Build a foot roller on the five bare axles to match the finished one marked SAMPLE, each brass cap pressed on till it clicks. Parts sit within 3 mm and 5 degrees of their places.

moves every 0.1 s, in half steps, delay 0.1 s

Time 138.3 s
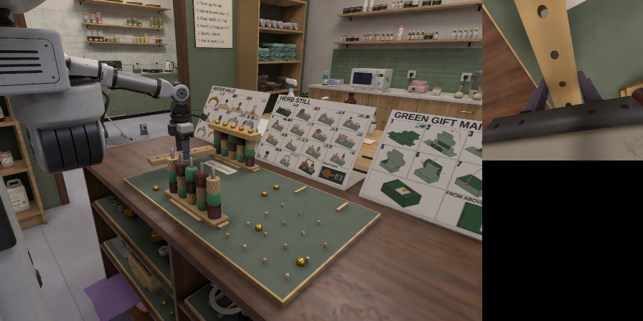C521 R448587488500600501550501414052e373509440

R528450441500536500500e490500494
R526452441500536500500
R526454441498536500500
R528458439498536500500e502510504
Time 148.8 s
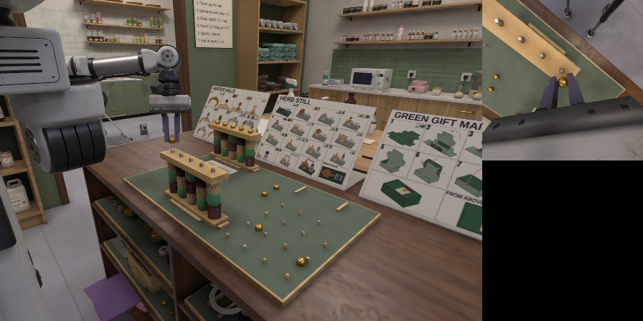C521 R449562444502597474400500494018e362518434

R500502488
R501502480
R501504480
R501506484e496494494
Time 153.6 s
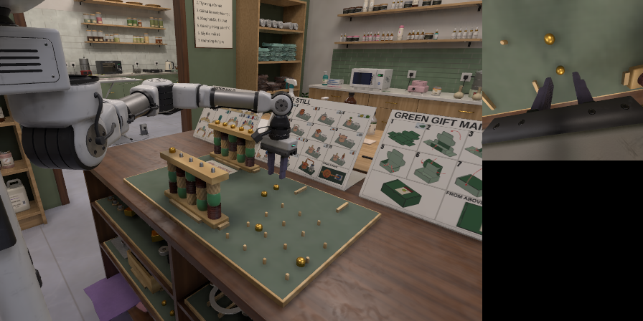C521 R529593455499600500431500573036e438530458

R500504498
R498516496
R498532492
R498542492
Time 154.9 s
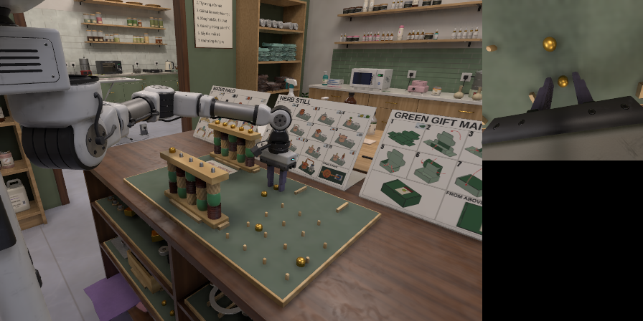C521 R528604453499600500431500573022e439535458

hold
hold
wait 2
R498482500
R492462498
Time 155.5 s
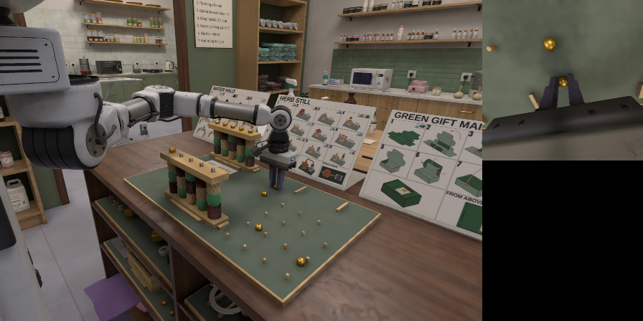C521 R528603453499600500431500573018e438534458

R466450491
R437446481
R421446477
R417448475
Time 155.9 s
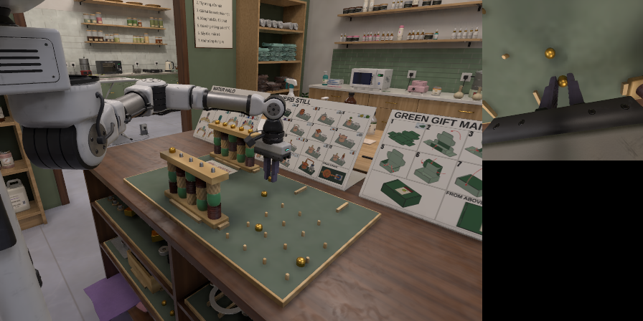C521 R519592451500600501431500573018e427527459

R415450475
R415452475498500500500
R413452476
R413452474
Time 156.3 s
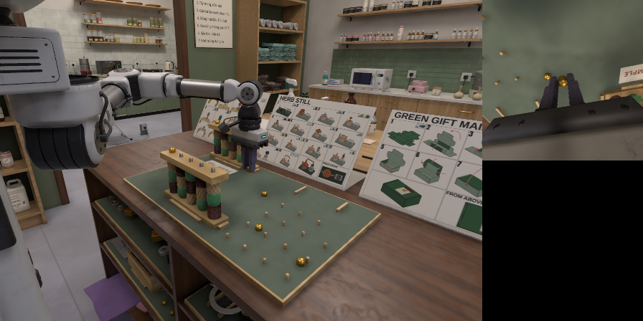C521 R501582445500600500431500573018e408521457

R413452474
R413452474
R413452474
R413454474
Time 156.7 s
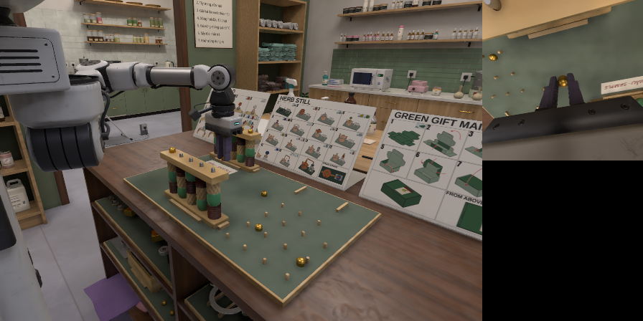C521 R482571440500600500431500573018e390517451

R413458474
R417462477
R433476481
R455490486
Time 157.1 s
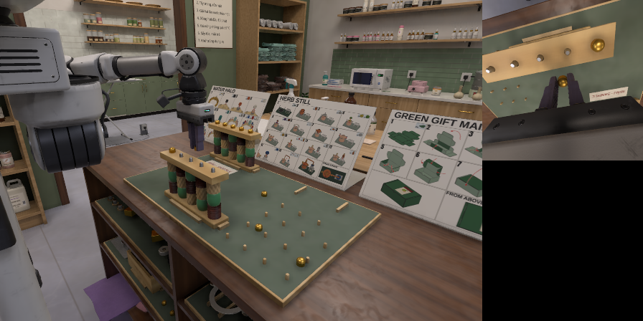C521 R464563435500600500431500573018e373516442

R476496493
hold
hold
hold
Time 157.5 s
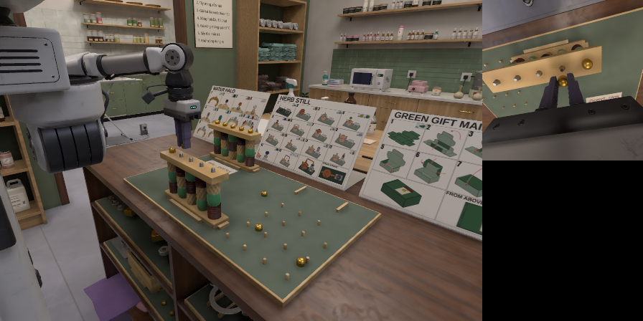C521 R460562433500600500431500573018e371516441

R494502494
R486502489
R486504491
R490508494
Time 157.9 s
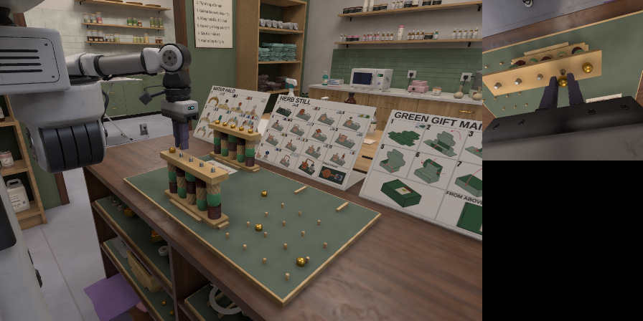C521 R458563432500600500431500573018e368517439

R496514496
R498518498
R500520500
R500520500
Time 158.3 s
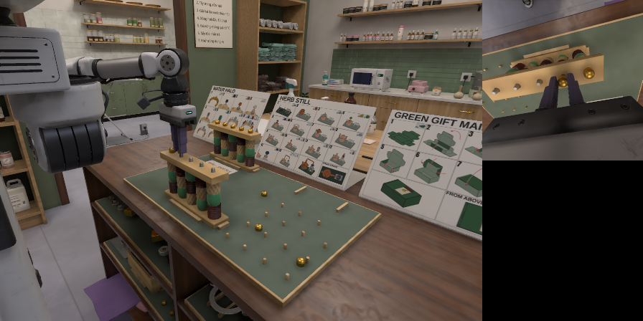C521 R457566431500600500431500573018e368519439

R500518500
R500516500
R500514500
hold
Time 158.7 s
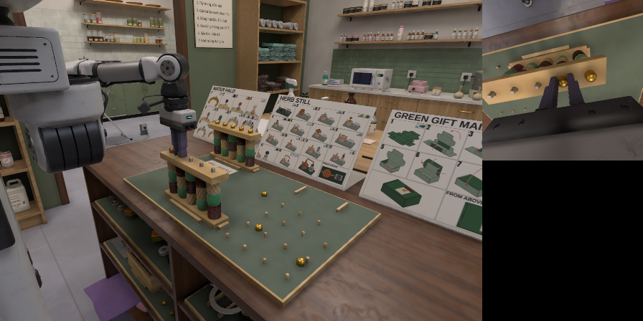C521 R457568431500600500431500572018e368520439

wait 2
R500502500
R500498500
R500496500
hold
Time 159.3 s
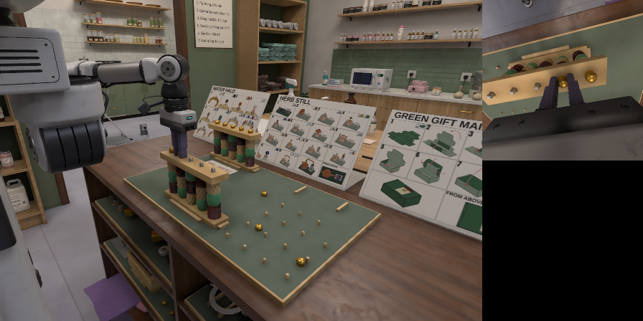C521 R457568431500600500431500573018e367520439

hold
R500498500500500500514
R500500500
hold
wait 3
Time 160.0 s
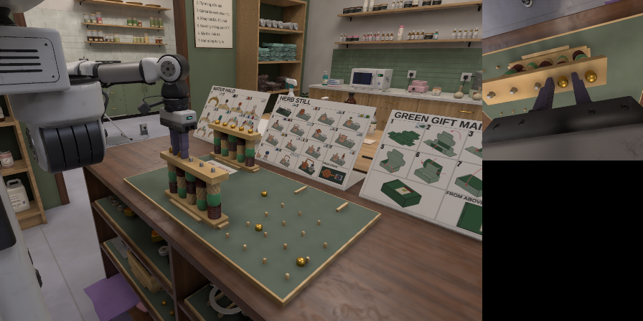C521 R457568431500600500431500573032e368520439

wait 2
R500480500
R506462500
R530464505
R558482512500500500504
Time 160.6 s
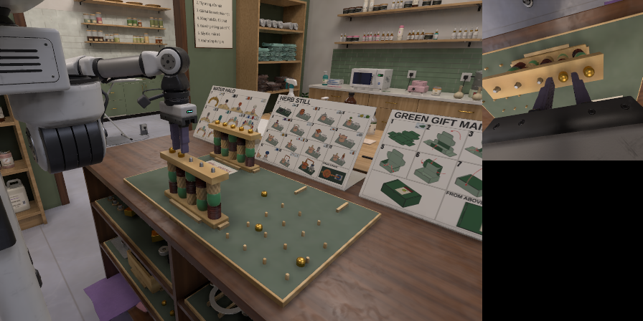C521 R460563432500600500431500573032e371517441

R581510517
R593534518e590488546
R593546518
R591552518
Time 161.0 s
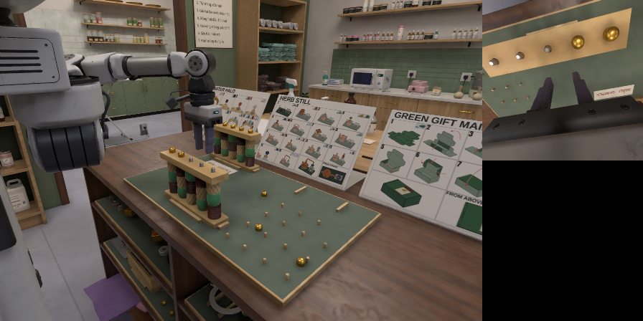C521 R478568436499600500431500573036e389515450

R591556518
R589558518
R587560518
R587562516
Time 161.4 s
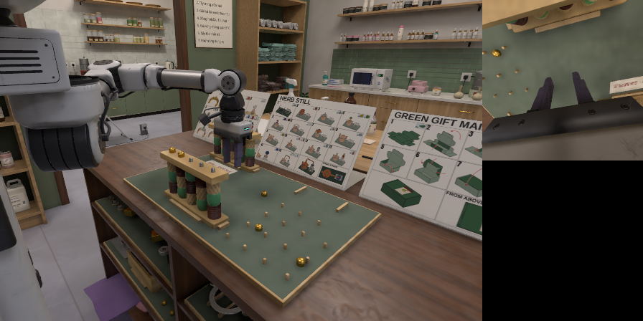C521 R498580439499600500431500573036e409519457

R587560516
R583556515
R565544515
R546530510
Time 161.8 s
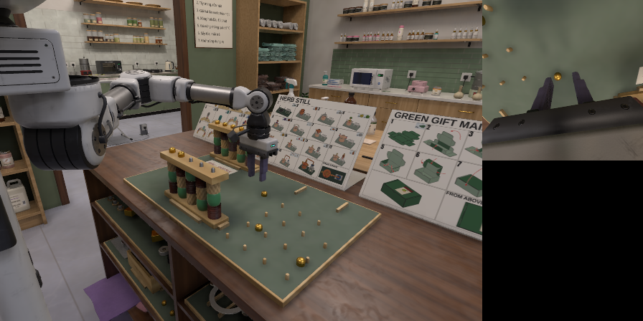C521 R515592442499600500431500573036e426526459

R524514505
hold
hold
hold
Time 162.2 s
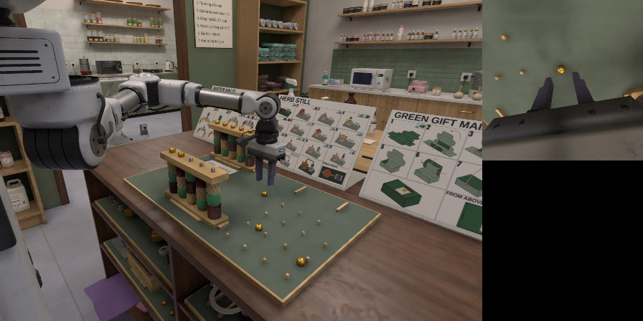C521 R518593443500600500431500573036e429527459

R498518496
R496534492
R496544492
R498542496
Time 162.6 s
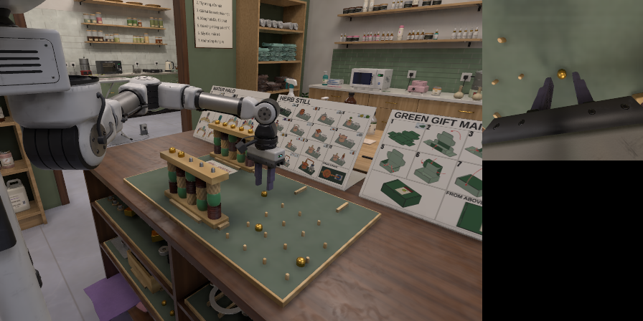C521 R517599442500600500431500572036e429530459

R498530498
R500516498
R500506500
hold
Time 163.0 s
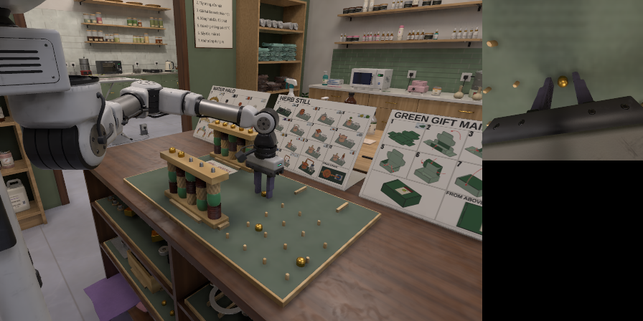C521 R517604441500600500431500573036e429532459

R500500500500500500472
hold
hold
hold
hold
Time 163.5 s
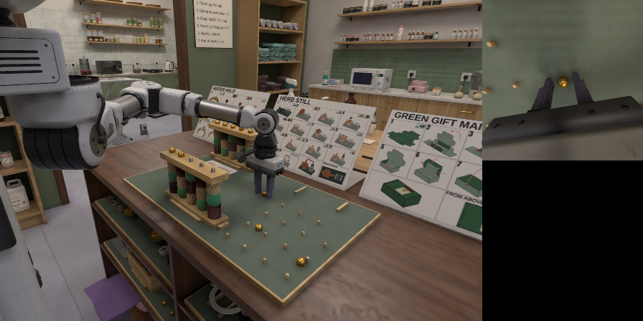C521 R517604441500600500431500573020e429532459

hold
hold
hold
R498478500
R490454498
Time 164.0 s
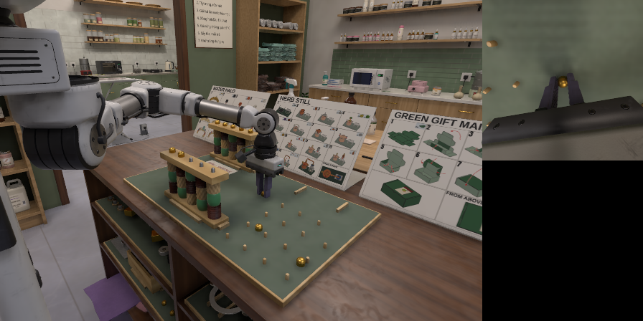C521 R517602441500600500431500573018e429531459

R466436489
R441428480
R427426475
R423426475
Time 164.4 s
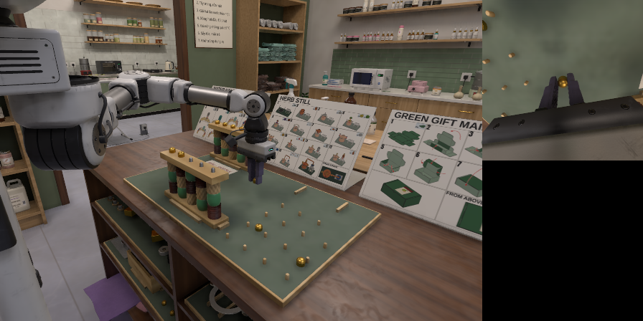C521 R506587438500600500431500573018e418522458

R421428473
R419432473
R417434471
R415438471
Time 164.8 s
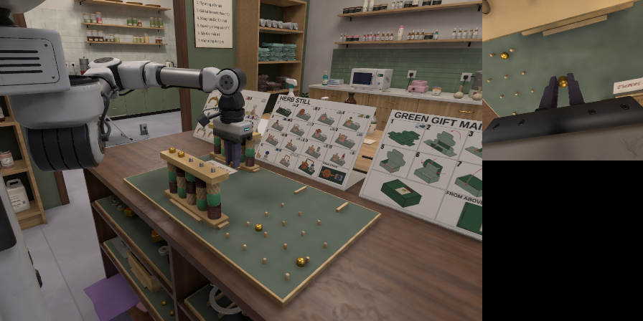C521 R489572432500600500431500573018e401515454

R411446470
R411454470
R427472475
R449488482
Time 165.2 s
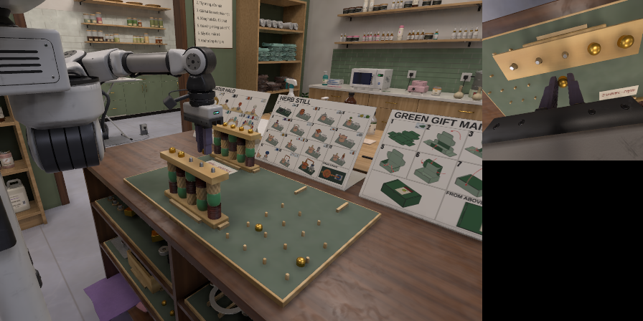C521 R471563426500600501431500573018e383512447

R474498491
R490500498
R498500500
hold
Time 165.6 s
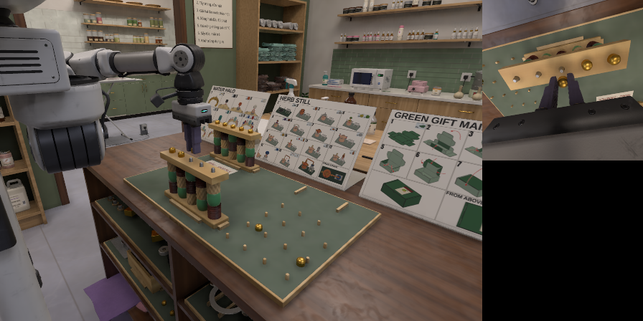C521 R467563425500600500431500573018e380513445

R500500498
R494500494
R488502490
R488504490
R492506494
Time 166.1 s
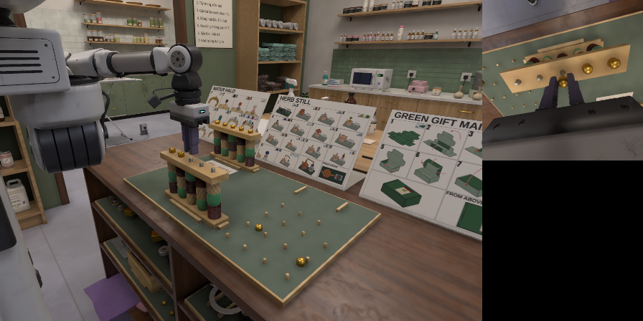C521 R466563423500600500431500573018e378514445

R496512496
R498516498
R500518500
R500518500
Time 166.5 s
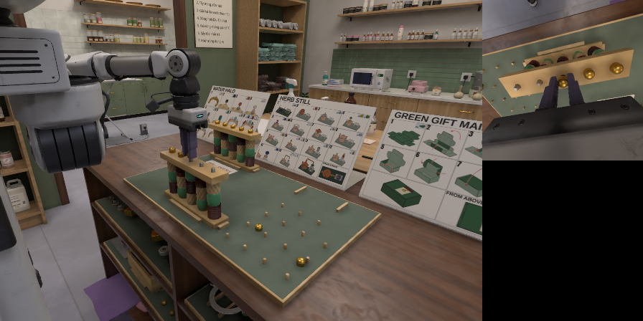C521 R465566423500600500431500573018e378515445

R500520500
R500518500
hold
R502512500
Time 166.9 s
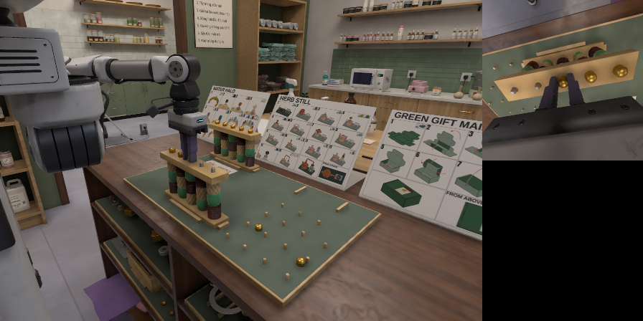C521 R465568423500600500431500572018e378516445

hold
hold
R500502500
R500496500
hold
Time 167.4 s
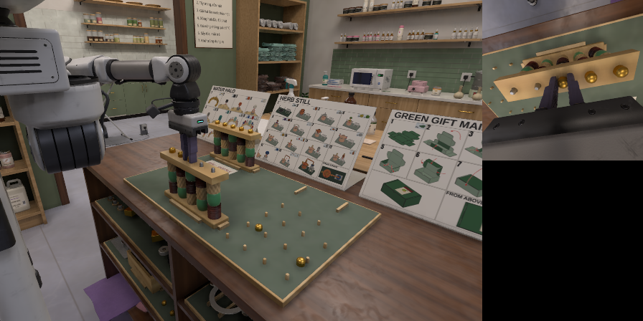C521 R465568423500600500431500573018e378516445

hold
R502496500500500500514
R502498500
hold
R500500500
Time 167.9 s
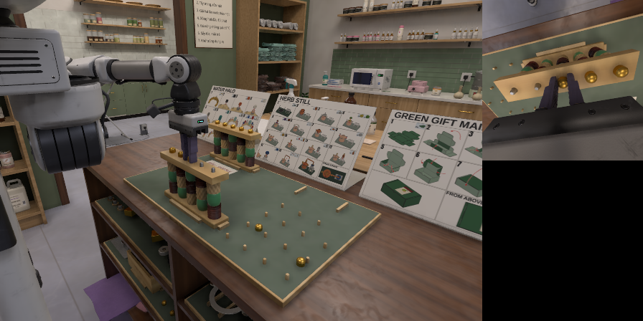C521 R465568423499600500431500573023e378516445

hold
hold
hold
hold
R500478498
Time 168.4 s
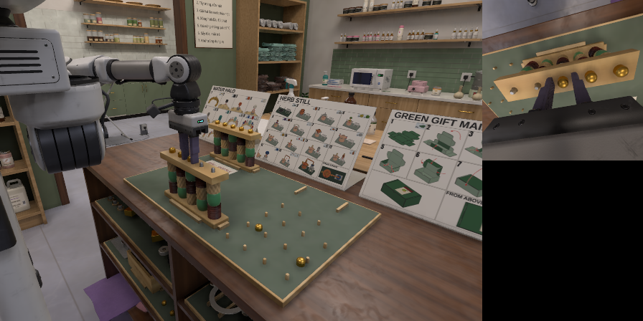C521 R465568423500600500431500573032e378516445

R504458494
R527458477500504500500
R554470458500506500500
R572488443500508500500e599456528
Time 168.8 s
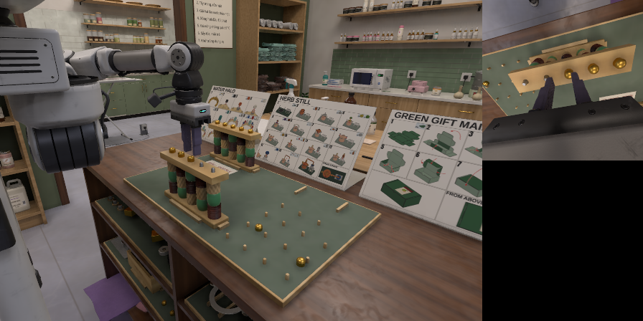C521 R471560418500600500433500574032e386510448

R581502435500508500504e613458527
R583512431500508500500e629486531
R583520431498510498500e635512527
R581526433498510498500e629510515
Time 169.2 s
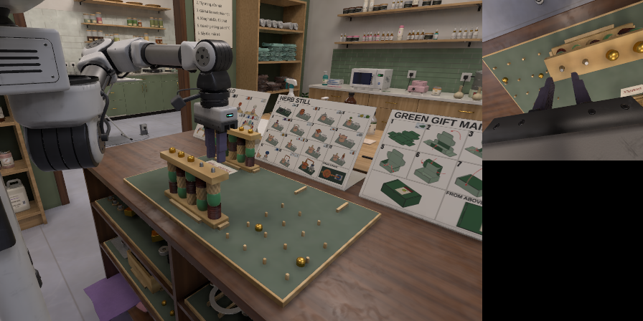C521 R488562403499600500438499578036e413506454

R579530433500510498500e624498501
R579536435500508498500e623496489
R577542437500508500500e619502483
R575546439500508500500e613510479
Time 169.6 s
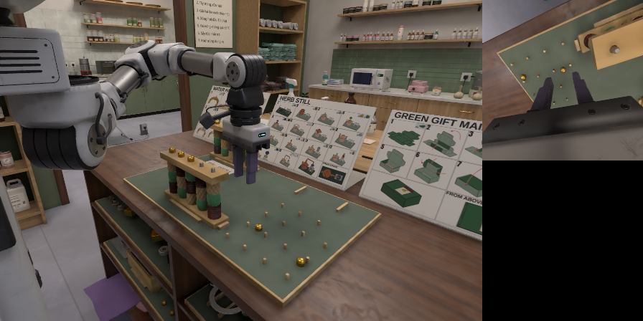C521 R505570389499600501443499582036e440506452

R575550439498508498500e607516472
R572556441498508498500
R570560445500508498500
R566564447500508498500
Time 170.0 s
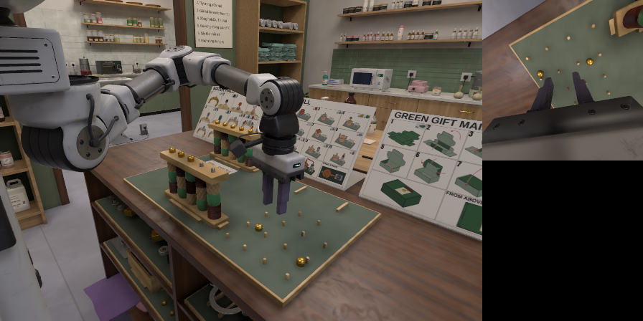C521 R521582376499600500448499586036e463510445

R560564450500508498500
R548552462
R531538475500504500500
R516520491
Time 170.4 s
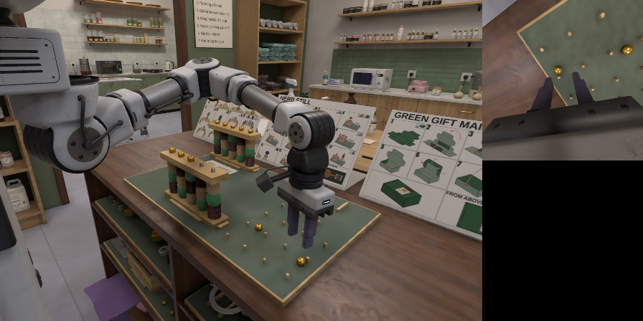C521 R531593368499600500452499588036e477517438

hold
hold
hold
R496516496
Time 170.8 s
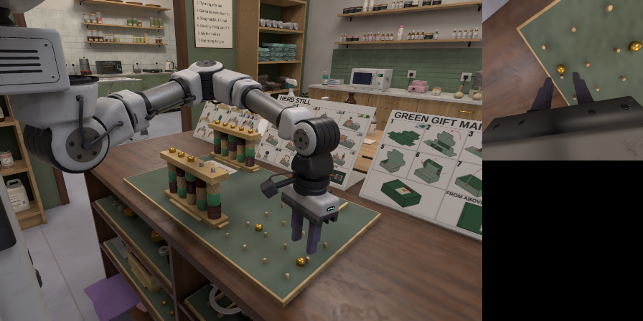C521 R531593368499600500452499588036e477517438

R490532492
R492542492
R496542496
R498530498
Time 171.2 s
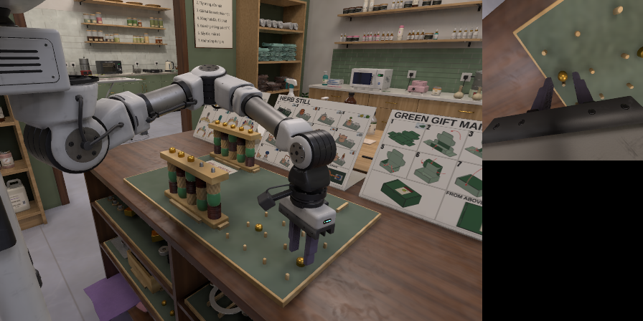C521 R530601366499600500452499588036e479521438

R500516500
hold
hold
R498500500500500500472
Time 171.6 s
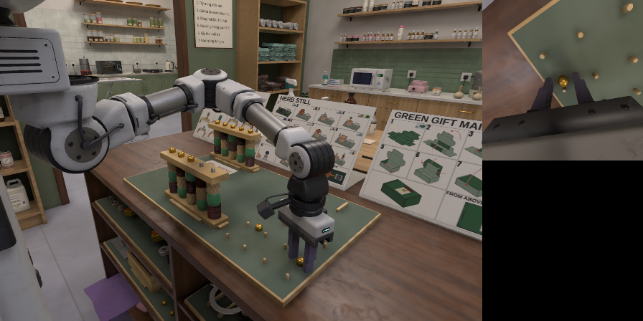C521 R530604366500600500452500588036e479522437

hold
hold
hold
hold
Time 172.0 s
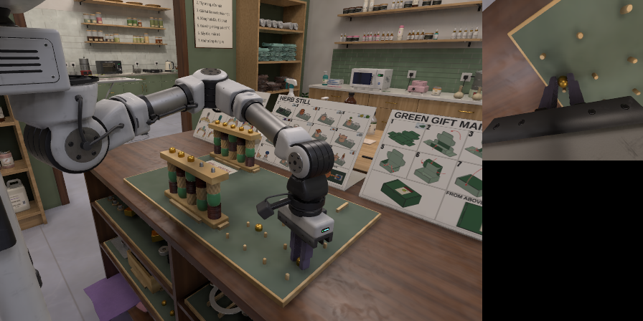C521 R530604366500600500452500588018e479522438

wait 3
R500478502
R496456504
R479436519
R460428536500498500500
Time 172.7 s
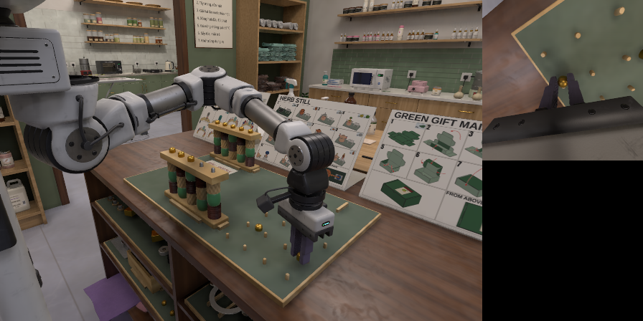C521 R529597367500600500452500588018e476518439

R448426550500496500500
R440432554
R438438558500498502500
R436440559500496502500
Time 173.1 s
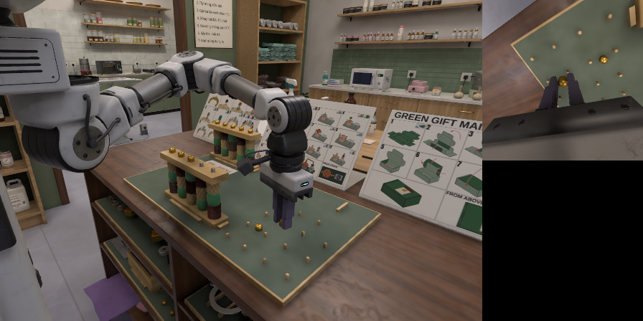C521 R517582378500600500451500587018e457509448

R433444561500496500500
R431448563500496500500
R429452565
R427456565500498502500
